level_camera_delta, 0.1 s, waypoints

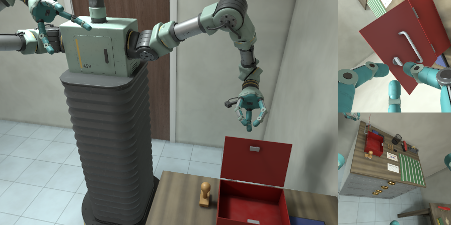R -310 206 806, 72 44 -53, -53 -14 -84, 142, tips 0 -82 147, 71 41 147, -71 41 147. L 271 505 732, -19 37 -91, 13 93 35, 22, tips 0 22 146, 15 -9 145, -15 -9 145. Camera 722, 0 53 85, 100 0 0

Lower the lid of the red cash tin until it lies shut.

R500500500500500500500 L514512501493511474506t500500500i504497501m495497501
